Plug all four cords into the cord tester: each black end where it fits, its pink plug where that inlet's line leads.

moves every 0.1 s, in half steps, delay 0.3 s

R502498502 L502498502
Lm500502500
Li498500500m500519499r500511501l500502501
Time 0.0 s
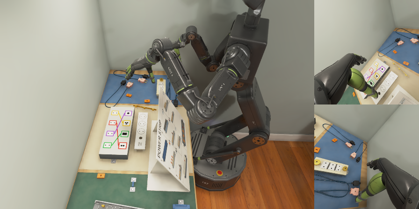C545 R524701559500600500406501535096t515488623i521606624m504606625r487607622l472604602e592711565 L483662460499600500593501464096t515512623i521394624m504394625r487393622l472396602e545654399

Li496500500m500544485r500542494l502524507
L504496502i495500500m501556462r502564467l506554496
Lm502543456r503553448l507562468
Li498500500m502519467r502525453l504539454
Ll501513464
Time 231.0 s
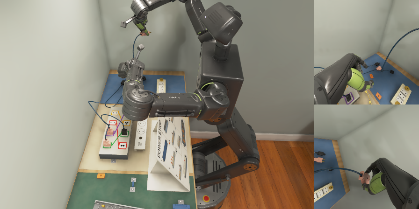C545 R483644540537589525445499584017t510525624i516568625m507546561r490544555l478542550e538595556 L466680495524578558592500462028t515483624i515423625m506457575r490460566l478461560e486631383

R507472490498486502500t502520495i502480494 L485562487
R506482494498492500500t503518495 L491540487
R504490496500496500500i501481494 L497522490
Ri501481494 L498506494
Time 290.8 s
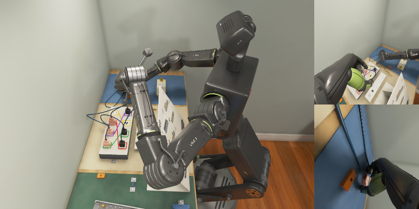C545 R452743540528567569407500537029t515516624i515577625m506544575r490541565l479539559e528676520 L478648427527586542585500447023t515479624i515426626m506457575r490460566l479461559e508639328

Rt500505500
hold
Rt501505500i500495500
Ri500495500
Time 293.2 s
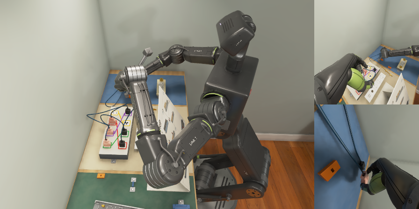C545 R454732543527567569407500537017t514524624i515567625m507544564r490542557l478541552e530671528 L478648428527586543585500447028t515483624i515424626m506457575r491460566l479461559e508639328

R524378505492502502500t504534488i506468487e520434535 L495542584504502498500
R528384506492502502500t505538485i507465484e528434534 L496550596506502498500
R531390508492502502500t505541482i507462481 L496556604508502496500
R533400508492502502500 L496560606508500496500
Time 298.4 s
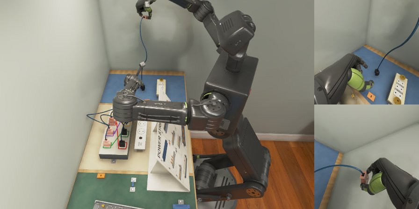C545 R483633561516592536409500541017t514524624i515567625m507545563r490544556l477542550e563621555 L472707510539575554581500441028t515483624i515424626m506457575r490460566l479461559e473650396

hold
hold
hold
L497502512496500500500e502486528
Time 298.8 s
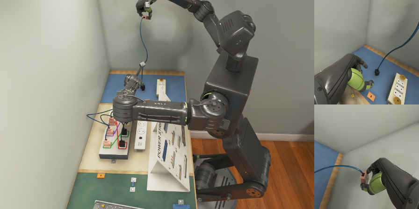C545 R483633562516592535409500541017t514524624i515567625m507545563r490544556l477542550e564621555 L472707510539575554581500441028t515483624i515424626m506457575r490460566l479461559e473650396

L494510526494500500500e505478550
L492518541490502501500e510476568
L493532549486502501500e515488577
L493534557486502503500
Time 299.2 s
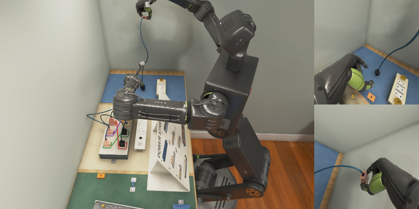C545 R483633561516592536409500541017t514524624i515567625m507545563r490544556l477542550e564621555 L471708511539575552581499441028t515483624i515424626m506457575r490460566l479461559e473649398

L497546554488500501500e517536577
L503546544492500500500
L508540532494500500500
L509532517
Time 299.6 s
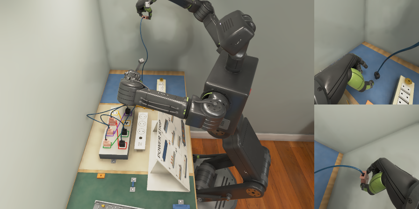C545 R483633562516592535409500541017t514524624i515567625m507545563r490544556l477542550e564621555 L470716522540580544580494440028t515483624i515424626m506457575r490460566l479461559e476646414

L509520509
L504508502
hold
hold
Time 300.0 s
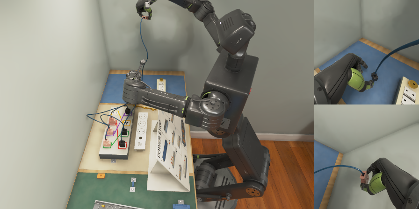C545 R483633562516592535409500541017t514524624i515567625m507545563r490544556l477542550e564620556 L471724529540582541580491441028t515483624i515424626m506457575r490460566l479461559e479654423

hold
L512518501500500502500e502522508
Re500500496 L520536507500500504500e507540512
L523542511500500504500e511540515
Rt502523494i504478493 L515526513e511530519
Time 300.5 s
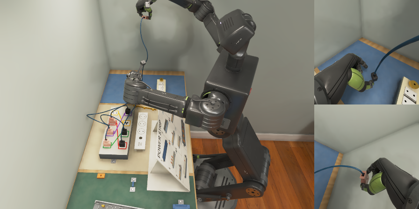C545 R483633562516592535409500541017t514524624i515567625m507545563r490544556l477542550e564620556 L471725529540582541580491441028t515483624i515424626m506457575r490460566l479461559e479655424

Rt502521495i504480494 L514524507
L508512504500500500500
Ri502480494 L504502500
hold
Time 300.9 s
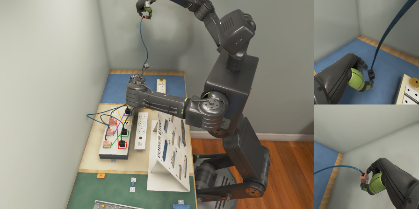C545 R483633562516592536409500541017t514524624i515567625m507545563r490544556l477542550e564620555 L475733532538583541580493440028t515483624i515424626m506457575r490460566l479461559e481662427

hold
Lt500494500i500506500
hold
Li500506500
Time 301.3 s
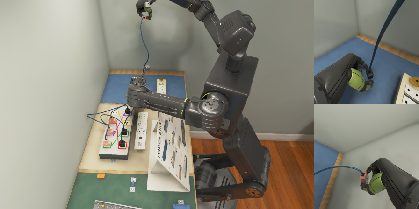C545 R483633562516592535409500541017t514524624i515567625m507545563r490544556l477542550e564620555 L475735533538583541580493440028t515483624i515424626m506457575r490460566l479461559e482664428

Lt500496500i500506500
Lt500496500i500506500
Li500506500
Lt500496500i500506500
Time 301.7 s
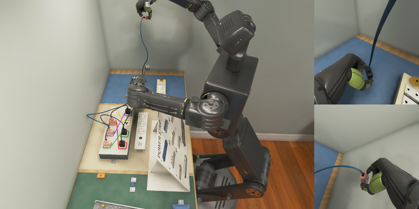C545 R483633562516592535409500541017t514524624i515567625m507545563r490544556l477542550e564620555 L475735533538583541580493440020t515477624i515429626m506457575r490460566l479461559e482664428

Lt500499500i500502499
Lt501486496i502516495m500500498r500500498l500500499
Lt503470489i505529487m500500497r500500497l500500498
Lt505459481i508538479m500500497l501500497
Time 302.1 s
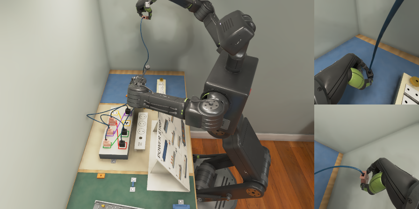C545 R483633562516592535409500541017t514524624i515567625m507545563r490544556l477542550e564620555 L476735533538583541580493440014t515475624i515435626m506457575r490460566l479461559e482664428

Lt505461482m500500497r500500497
Lt505461482i508538479m500500497r500500497l501499497
Lm500500497
Li508538479m500500497r500500497l500500498
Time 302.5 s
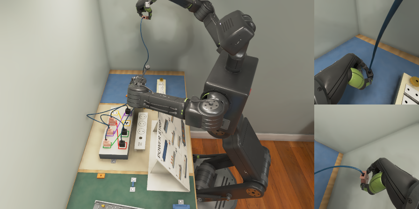C545 R483633562516592535409500541017t514524624i515567625m507545563r490544556l477542550e564620555 L475735533538583541580493440011t515472624i516437625m507457572r491460564l479461558e482664428

Lm500500497r499500497l500500498
hold
R502500496 L502494496m500500497r500499497l500499498
R497510490 L504478494
R491524483 L505456488m500500497l500499498
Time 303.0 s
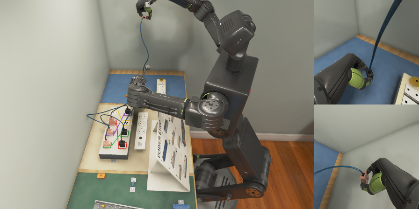C545 R483633562516592535409500541017t514524624i515567625m507545563r490544556l477542550e564620555 L475735533538583541580493440010t515472624i515437625m507456568r491460560l479461554e482664428

R482538471498498500500 L507436482500498500500
R476550463494498502500 L506418474500496500500m500499498r499499499l500499499e484444471
R467564454490496505500 L508402461500494500500e483428457
R463576444484496507500 L507392451500492500500e485424447
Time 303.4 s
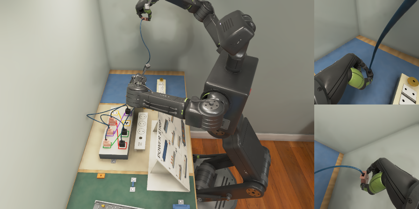C545 R482636560516592535409500541017t514524624i515567625m507545563r490544556l477542550e563621555 L476731532538583541580493440010t515472624i515437625m507456565r491459557l479459552e480661426

R458584436477494511500 L504398440500488500500r500498499e486436435
R456582433471492514500 L500406430500484502500e490442429
R454582431465490514500t503522494i504478493 L495422420500480502500e493450424
R454582429461488516500t503521494i504479493 L491440412500478500500e497458422
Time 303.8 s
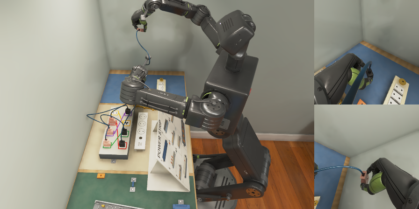C545 R475650551512595529408500539017t514524624i515567625m507545563r490544556l477542550e559628556 L477711525536583543583493444011t515472624i515437625m507455563r490459556l478459551e477647417

R454578429457486517500t503522494 L488458405500476500500e499472418
R454576429453486517500t504527492i504474491 L484474399500474502500e501486412
R451576425451486517500t504531489i504471488 L481494391500472502500e505500412
R453576425449486517500t505534487i504467486 L477514387498472502500e506512409
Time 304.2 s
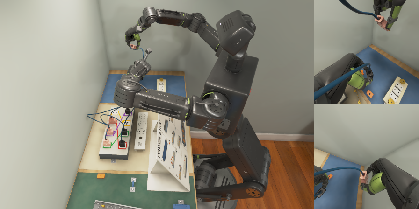C545 R465669536501600505405499532017t514524624i516567626m507545563r490544556l477542550e555639557 L476694509528583548590495457011t515472624i515437625m507455563r490457556l478458551e475636401

R455572427451486515500t506538484i504464483 L475532385498474502500e511522411
R458566432455486513500t507541481i508461480 L475546387498476502500e512536409
R464562436461488510500t506541482 L475558393500478500500e517544413
R468556442468490508500 L476566399500482500500e523546416
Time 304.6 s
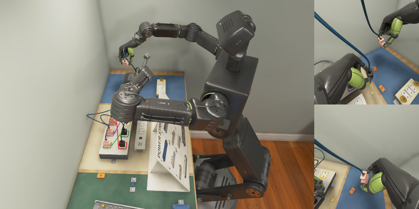C545 R454686518491595469403498523016t514524624i515567625m507545563r490544556l477542550e553655557 L471692487516583553597497476011t515472624i515437625m507455563r490457556l478458551e476635381

R475548449476494505500t505537484i507463482 L481568411498488500500e524544432
R481540455484496503500t505534486i506467485l501500500 L483564425498492502500t505460481i508540478e524544440
R488526467490498503500t504528491i505473490m500501499r500500499 L486554443500494502500e521534455
R495526476494498500500t503520494i504480493 L491550456e516526471
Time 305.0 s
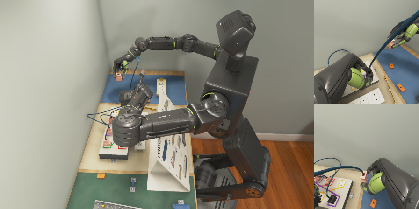C545 R446699503489581442401497514016t514525624i515567625m507545563r490544556l477542550e548670551 L465704464507583555600497491011t515472624i515437625m507455563r490457556l478458551e480644362

R497510486i502480494 L494528474e511514481
R500508492 L499518486
Rm500499501 L502510492
hold
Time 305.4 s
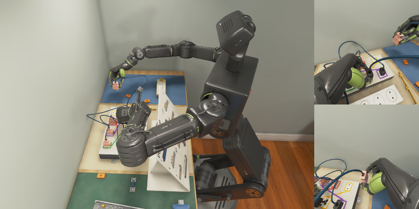C545 R442706495489575435401497512016t514525624i519567626m507546562r490543555l478542550e545676546 L461717451504583555600498496011t515472624i516437625m507455563r490457556l478458551e485651352

L506504500
hold
hold
hold
